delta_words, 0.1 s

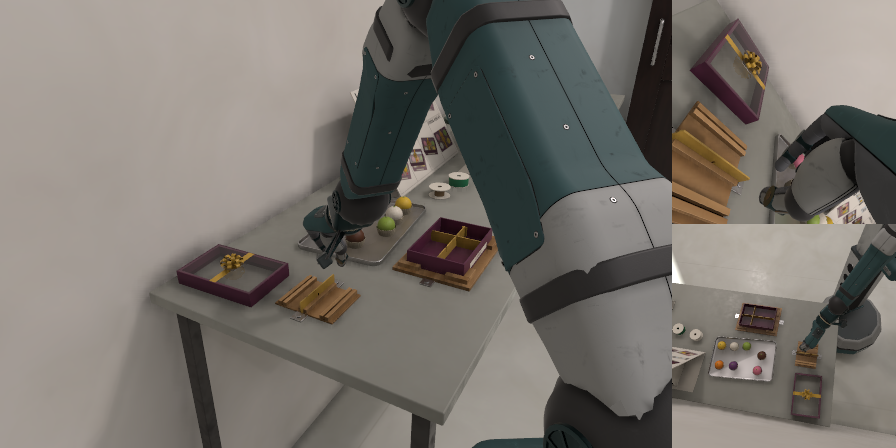R -18 458 811, 20 91 37, -65 -16 74, 11, tips 15 28 124, 15 65 126, 7 44 74. Base. Camera 548, -1 44 90, 100 3 0

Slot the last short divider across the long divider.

R left 27 down 10 near 16 tipaway 3 ccw 7 tipright 4 open 1t500500500i500500500m500500500 B500500500
